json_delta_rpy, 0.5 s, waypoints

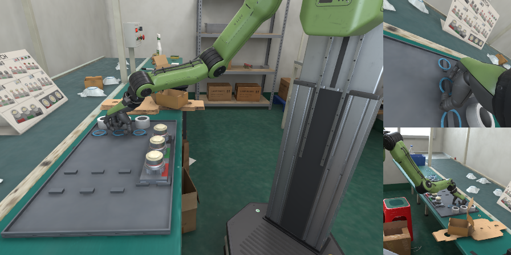R 480 -505 771, 1 1 -100, 40 -91 0, 26, tips 16 19 107, 17 75 108, 6 44 74, -10 40 66. Base. Camera 790 221 1150, -62 -66 -43, -74 68 1

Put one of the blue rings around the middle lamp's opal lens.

{"arm": {"position": {"x": -0.8, "y": 10.9, "z": 16.3}, "rotation": {"roll": -0.9, "pitch": 0.1, "yaw": 2.1}, "grip": 0.11, "thumb": {"thumb_x": 0.8, "thumb_y": 6.2, "thumb_z": -1.6}, "index": {"index_x": 0.8, "index_y": -6.9, "index_z": -2.5}, "middle": {"middle_x": 0.0, "middle_y": 0.1, "middle_z": -4.4}, "ring": {"ring_x": 0.0, "ring_y": 0.0, "ring_z": -3.8}}}
